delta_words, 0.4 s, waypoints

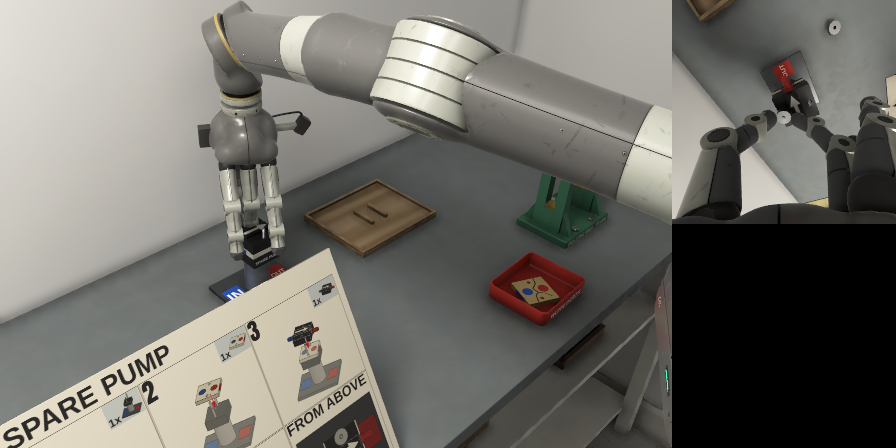R -124 652 970, 0 100 0, 25 0 -97, 19, tips 0 -22 176, 30 106 172, 0 20 178, -30 105 171. Base. Camera 803, 2 57 82, 100 -3 0

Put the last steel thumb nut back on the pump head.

R right 14 up 28 near 16 ccw 12 open 13t500494500i500516488m500507500r500515490 B500500500
